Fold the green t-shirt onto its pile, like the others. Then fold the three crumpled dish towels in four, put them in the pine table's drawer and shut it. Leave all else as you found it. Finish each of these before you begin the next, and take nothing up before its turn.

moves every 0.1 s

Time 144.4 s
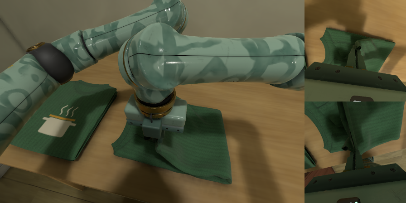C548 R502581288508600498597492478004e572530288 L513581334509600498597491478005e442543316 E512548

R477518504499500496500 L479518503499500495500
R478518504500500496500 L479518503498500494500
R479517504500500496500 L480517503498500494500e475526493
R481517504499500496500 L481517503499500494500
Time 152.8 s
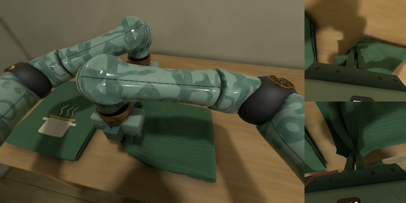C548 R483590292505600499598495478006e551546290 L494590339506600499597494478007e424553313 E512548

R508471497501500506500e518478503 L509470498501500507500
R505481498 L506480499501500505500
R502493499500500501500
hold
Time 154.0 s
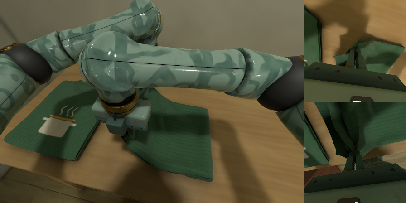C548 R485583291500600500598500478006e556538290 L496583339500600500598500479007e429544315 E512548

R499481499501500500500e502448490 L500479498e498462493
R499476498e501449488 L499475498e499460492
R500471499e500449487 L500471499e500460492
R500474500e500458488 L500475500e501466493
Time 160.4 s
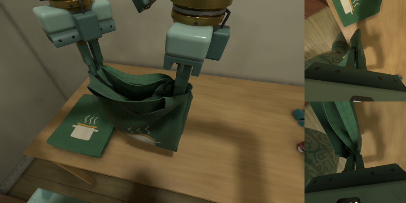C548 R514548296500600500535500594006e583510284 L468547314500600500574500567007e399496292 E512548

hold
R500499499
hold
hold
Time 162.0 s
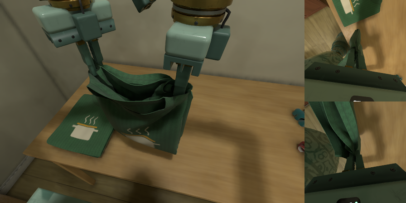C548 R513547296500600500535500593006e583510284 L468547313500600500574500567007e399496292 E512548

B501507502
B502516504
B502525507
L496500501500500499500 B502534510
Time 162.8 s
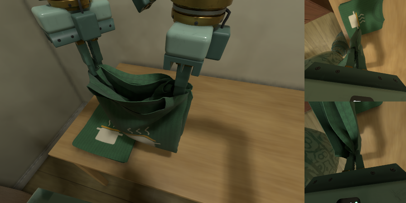C548 R513547296500600500535500594006e586510283 L468547313500600500574500567007e402496291 E512548

B504555516
B504554515
B504552515
B504547514
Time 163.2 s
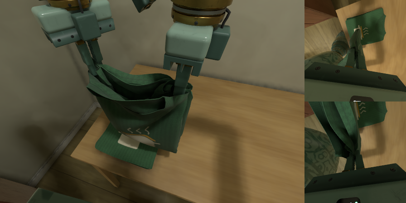C548 R514547296500600500535500593006e586510283 L468547313500600500574500567007e402496291 E512548

B504540512
B503533509
B502525507
B501515504
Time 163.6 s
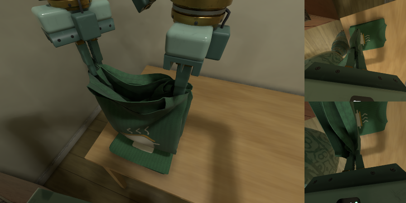C548 R514547296500600500535500593006e584510284 L468547313501600500574500567007e400496292 E512548

hold
hold
hold
hold
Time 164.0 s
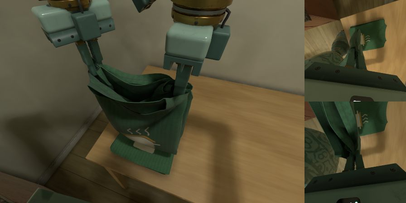C548 R513547296500600500535500593006e582510284 L468547313500600500574500567007e398496292 E512548

hold
hold
hold
hold
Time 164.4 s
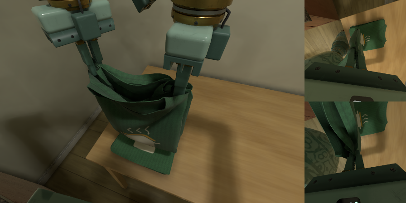C548 R513547296500600500535500593006e583510284 L468547313500600500574500567007e398496292 E512548

hold
hold
hold
R498504490 L497504489500502500500
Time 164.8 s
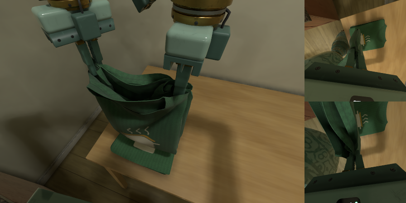C548 R513548296500600500536500593006e583510284 L468547313500600500574500567007e398496292 E512548

R495508480 L493509480500503500500
R493510477500499500500 L491510478500503500500
R494509480 L492510480500503500500
R496510484 L495510483500503500500
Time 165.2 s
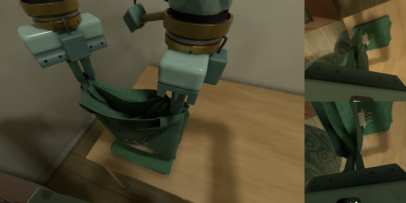C548 R511552287500600500535500594006e582511285 L465552304500600500577499563007e394498289 E512548

R497510487 L496510487500502500500
R498510490 L497510491
R499510494500499500500 L498510494499501500500
R500510498e501511504 L499510497
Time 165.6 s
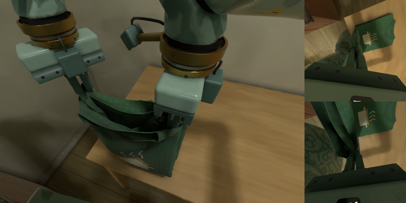C548 R510557284500600500534500594006e582512286 L463557301500600500579500562007e392500289 E512548

R500510501e501511504 L500511501500500500500
R501510503e500512504 L501511503500498500500
R502510504e502511503 L502510504
R502510505 L502509505500498500500
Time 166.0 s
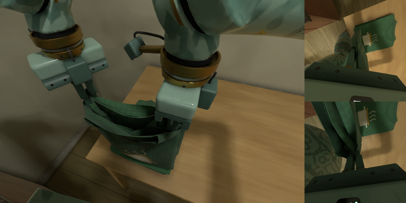C548 R511561285500600500534500594006e582517287 L464561302500600500578500563007e392502291 E512548

R503510507 L503509507500497500500
R504509510 L504509511501497500500
R506508514 L505508514501497500500
R508507519 L507507519500496500500
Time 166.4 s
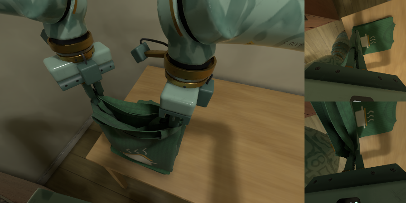C548 R513565291500600500534500594006e584522288 L466565308500600500575500566007e394504294 E512548

R509507523 L508506523500495500500
R509508525 L509507525500494500500
R509509525 L509508525500494500500
R509509524e504516501 L508510524501495500500
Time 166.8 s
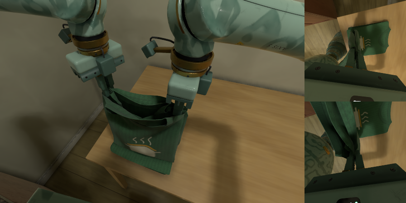C548 R516569301500600499534501594006e586527288 L470569318500600499569501572007e399505299 E512548

R509511523e504517501 L508511523501495500500
R509513522e502516501 L508512523501495500500
R509514523e502518501 L508514523501494500500
R508515523 L508515523501494500500
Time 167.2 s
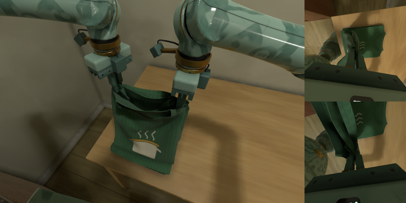C548 R520574311500600499534501594006e587534288 L473575328500600500563500577007e405508304 E512548

R508517523 L508516523500495500500
R509517523 L508517523500495499500
R509518522 L508518522501494499500
R508519521 L508518522501494500500
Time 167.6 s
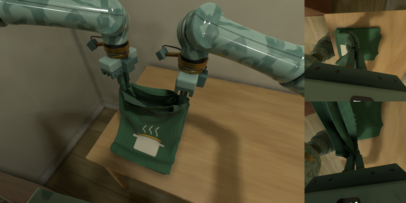C548 R524582321500600499534501594006e587542289 L477582338500600500557500582007e411512309 E512548

R507519520 L508519521501495500500
R507521520 L508521521501495500500
R507522520e493522500 L507522521501494500500
R508524520e493524499 L507523520500494500500
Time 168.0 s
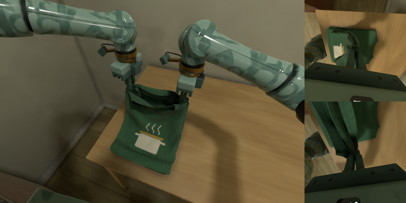C548 R527592330500600499534501594006e585550289 L480592347499600500550501586007e418518313 E512548

R508525520501501499500e492522499 L507525520500495499500
R507526519 L507526520501495499500
R506524517 L506524518501495500500
R504515510 L504515510501496500500
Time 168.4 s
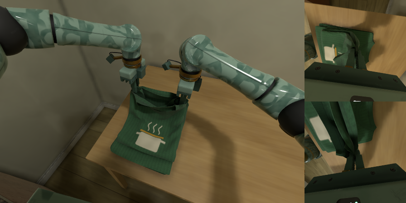C548 R530602338500600499534501594006e581558288 L483602355500600499544501590007e424525317 E512548

R501505503 L502505503
hold
L499499499
R500499500
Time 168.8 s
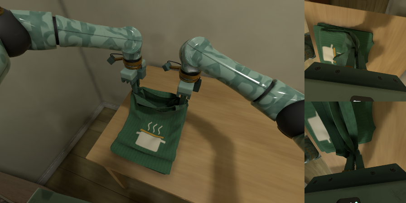C548 R530603338500600500534500594006e581559288 L483603356500600500544500590007e425526317 E512548

hold
L500499500
L501499500
L501500500
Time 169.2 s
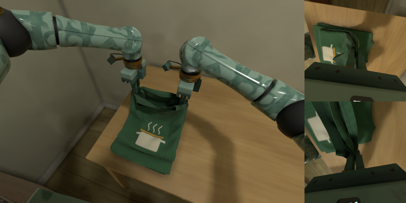C548 R530603338500600500534500594006e581559288 L483603356500600500544500590007e425526317 E512548

L500500500
hold
hold
R499497498 L499497498500501500500
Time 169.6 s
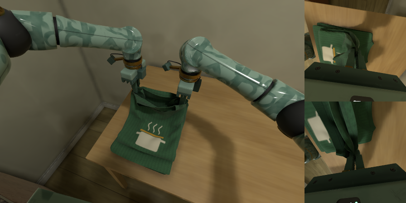C548 R530603338500600500534500594006e581559288 L483603356500600500544500590007e425526317 E512548

R496485489 L496485489500503500500
R493471479 L493471479500505500500
R491464474 L491464473500506500500
R490463473 L491464472500506500500
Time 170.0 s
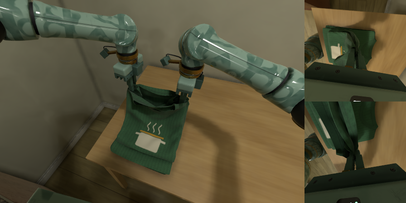C548 R528593331500600501535499594006e584552289 L481593349500600500549499587007e419520314 E512548

R490464473 L491464473500506500500
R490464473 L491464473499507500500
R490462472e502469500 L490462472499508500500
R489460471499499501500 L490461471499508501500
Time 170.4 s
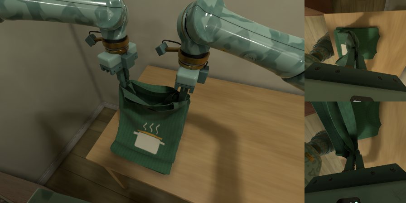C548 R523576319500600501534499594006e587539289 L476576336501600501559499581007e410511308 E512548

R489459470 L490459470499508501500
R489459470 L490459470499509500500
R489462471 L490462470500509500500
R489466471 L490467471500509501500
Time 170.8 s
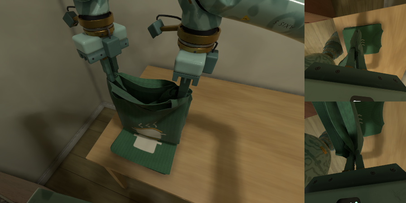C548 R519560307500600501534499594006e587524287 L472560324501600501568499573007e403503300 E512548

R491474473 L491474473499508501500
R492481476e495481496 L492481476499507501500
R492486478e495486497 L493486478499505500500
R492488479e495487497 L493488479499505500500
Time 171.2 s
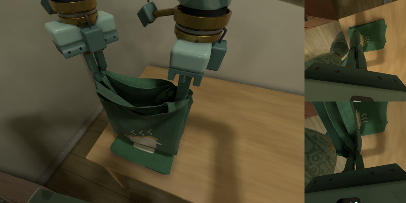C548 R515552297500600500534500594006e585514285 L468552314501600500574499567007e398498294 E512548

R493490480e497489497 L493490480500505500500
R493493481 L494493481500504501500
R493496482 L494496481499504501500
R493498482 L494498482499504500500
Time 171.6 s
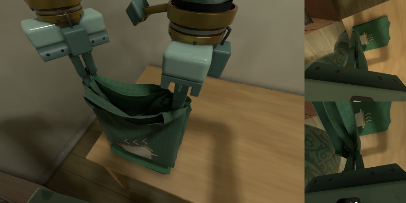C548 R512550289500600500534500594006e583510284 L465550307500600500579500562007e395497290 E512548

R493500481 L493500481500504500500
R493502480 L493502481500504500500
R494504481 L494504481500504500500
R495505484 L495505483499503500500
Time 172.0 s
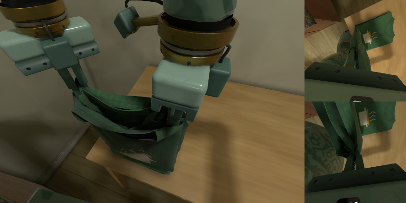C548 R509551281500600500534500594006e581508284 L462551299500600501582499557007e391498287 E512548

R496505488e495503503 L496505488499502500500
R497506491 L497506492
R498509495 L499509494500501500500
R499512496 L499512496
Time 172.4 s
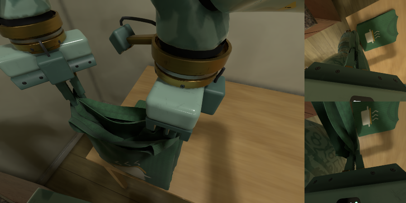C548 R508554278500600500534500594006e580510285 L461555296500600500583500556007e389500286 E512548

R499513497 L499513498
R499512498 L499512498
R500510499 L500509498
R500506499 L500506499
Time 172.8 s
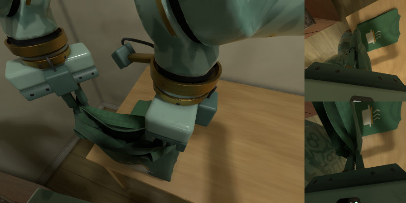C548 R508560277500600500534500594006e579513287 L461560295500600500583500556007e389502287 E512548

R500503499 L500503499
hold
hold
hold
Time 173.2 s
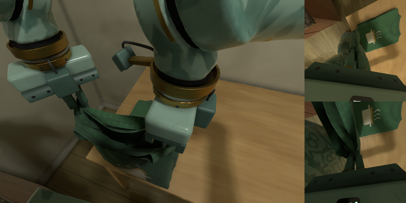C548 R508560277500600500534500594006e579513287 L461561295500600500583500556007e388503288 E512548

hold
hold
hold
R501499500
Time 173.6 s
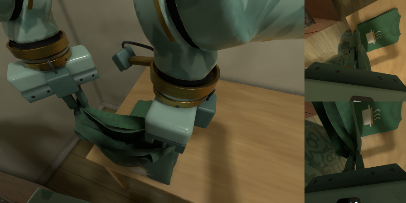C548 R508560277500600500534500594006e579513287 L461561295500600500583500556007e388503288 E512548

hold
hold
hold
hold
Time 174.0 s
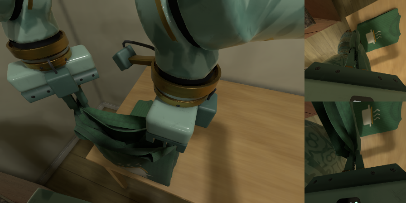C548 R508560278500600500534500594006e579513287 L461561295500600500583500556007e388503288 E512548

hold
hold
hold
R500505500 L500504500
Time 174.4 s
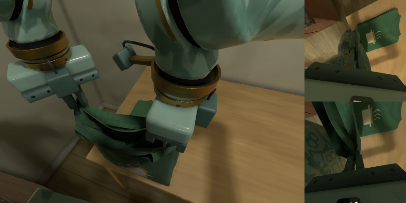C548 R508561278500600500534500594006e579513287 L461561295500600500583499556007e388503288 E512548

R500509501 L501509501
R501511502 L501511503500499500500
R502509504 L502509504
R504508508 L503507508500498500500
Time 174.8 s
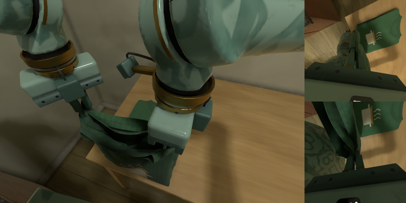C548 R509565279500600500534500594006e580517288 L462565296500600500582500557007e389504290 E512548

R505506514e505512502 L505506513500497500500
R508505521e508513502 L507505520500497500500
R510505525e510514500 L509505526500497500500
R510505527 L510505528500496500500
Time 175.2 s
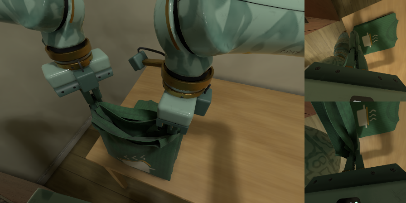C548 R512567288500600499534500594006e583522288 L465567306500600499579500561007e393505293 E512548

R510505527 L510506527501495500500
R510508525 L509508525501495500500e512506513
R509510524 L508509525501495500500e511508513
R509512524 L508511524500494500500
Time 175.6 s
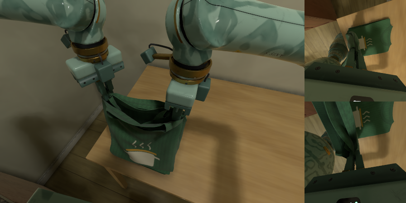C548 R516571299500600499534501594006e586528288 L469571317500600500574500567007e398507299 E512548

R509513524 L508513523500493500500
R509514523 L508514523501493500500
R509515523e502520501 L508515524501494500500
R509516524 L509516524501493499500
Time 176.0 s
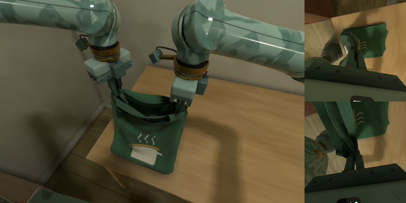C548 R520577310500600499534501594006e588535288 L473578327500600499567501574007e404510305 E512548

R509518525 L509517525501493499500
R509519525 L509519525501493500500
R509520524 L509520525501493500500
R509521523 L509520524500492500500
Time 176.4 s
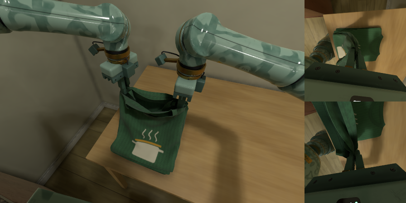C548 R524586320500600499534501594006e587543288 L477586338500600500559500581007e410515310 E512548

R509520522 L508520522500493500500
R508520521e494521500 L507521521501494499500
R507520520501500499500e493521499 L507520520501494499500
R506520519 L507519519501494500500
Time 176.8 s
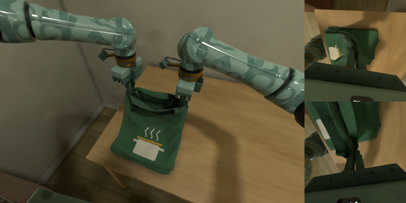C548 R527595329500600499534501594006e585552288 L480595347500600499551501586007e417520314 E512548

R506519518 L507519518501495500500
R506519517 L506520517501495500500
R506520516 L506520516501495500500
R505520514 L505520515501496500500
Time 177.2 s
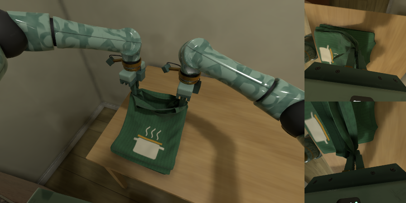C548 R530604337500600499534501594006e582558288 L483604354500600500545500589007e423526317 E512548

R504518513 L505518514501496499500
R502511508 L503511508
hold
R500499499
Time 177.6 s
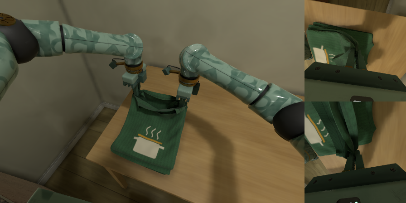C548 R531608340500600500534500594006e580561288 L484608357500600500543500590007e426530318 E512548

hold
hold
hold
L500499500500499500500
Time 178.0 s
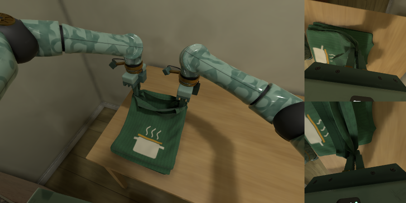C548 R531608340500600500534500594006e580562288 L484608357501600500543500590007e426530318 E512548

hold
hold
hold
hold
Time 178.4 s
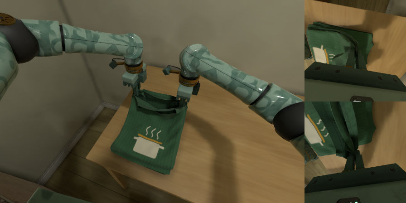C548 R531608340500600500534500594006e580562288 L484608357500600500542500591007e426530318 E512548

hold
R503509506499500500500 L502509506499499501500
R506519513 L504519513499498501500
R507523516499500501500 L505523516498497501500
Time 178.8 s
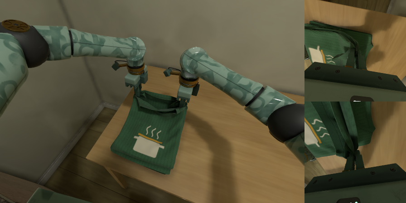C548 R532613343500600499534501594006e578563288 L485613361500600499541501591007e430533319 E512548

R506521515499500501500 L504521515
R505520511499500500500 L504520512499498500500
R504519509499500500500 L503519511499497500500
R503518509 L502518510
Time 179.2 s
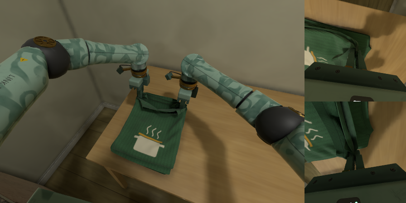C548 R534622348499600496534504594006e573566288 L487622366499600496537504593007e438542320 E512548

R504517508500500500500 L502517508500498501500
R503516507499500500500 L503516507500498501500
R503515506 L502515506
R502515506500500501500 L502515506499499500500
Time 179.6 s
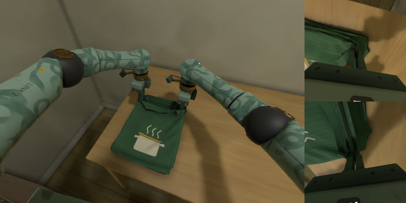C548 R536629352498600494534506594006e566567289 L488629369499600495536505593007e445548319 E512548

R501514505500500501500 L502514505499499501500
R502513504499500500500 L502514503
R501511502 L501512502500499501500
R500507501
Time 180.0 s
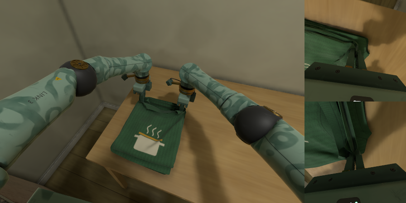C548 R536634353498600493534507594006e560567289 L488635371498600493534507594007e452555317 E512548

L500502500
hold
hold
hold
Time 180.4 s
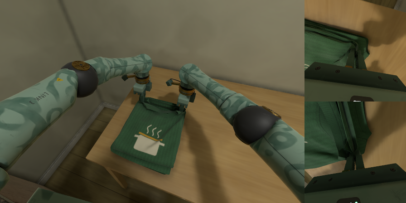C548 R536635353498600493534507594006e560567289 L488635371498600494534507594007e452555317 E512548

hold
L500499500
R500500499500500500508 L500499500500500500507
R500500500501500500500 L500500501501500499500
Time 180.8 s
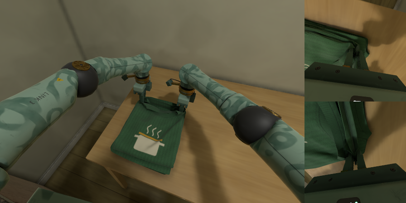C548 R536635353498600494534507594014e560567289 L488635371498600494534507594014e452555317 E512548

R501500501502500499513 L500501501502500499510
R501500503503500499500 L501500502503500499500
R501500503504500499504 L502500503504500498504
R502500504505500498500 L502500504505500498500
